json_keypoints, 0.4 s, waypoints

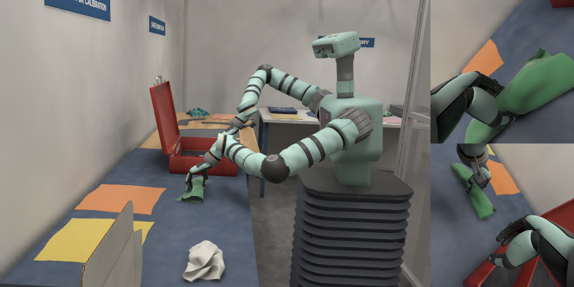R 483 -85 116, -8 -2 -100, 95 30 -9, 23, tips 12 21 104, 18 57 105, 3 58 105. L 590 106 20, 0 0 -100, -100 -10 0, 27, tips 10 -17 105, 19 -56 106, 3 -58 106. Base. Camera 458 1514 528, 5 -97 -23, -100 -6 4
{"right": {"points": [492.6, -82.2, 235.9, 462.1, -91.4, 118.2, 503.4, -78.5, 114.5], "thumb": [12.4, 21.5, 104.2], "index": [17.7, 57.1, 105.1], "middle": [3.0, 57.9, 105.3]}, "left": {"points": [590.7, 105.5, 140.1, 566.8, 103.8, 20.2, 613.7, 108.4, 20.1], "thumb": [9.9, -17.2, 105.0], "index": [19.4, -55.8, 105.8], "middle": [3.1, -58.1, 106.2]}, "base": [0.0, 0.0, 0.000]}

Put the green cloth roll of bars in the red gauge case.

{"right": {"points": [491.9, -82.3, 236.1, 461.4, -91.6, 118.4, 502.7, -78.6, 114.7], "thumb": [12.5, 21.2, 104.2], "index": [17.6, 57.2, 105.1]}, "left": {"points": [590.8, 105.1, 143.7, 574.6, 103.9, 23.7, 606.8, 107.1, 23.7], "thumb": [16.9, -61.2, 85.0], "index": [16.5, -29.2, 93.8], "middle": [4.0, -41.9, 99.1]}, "base": [-0.2, -0.1, 0.000]}
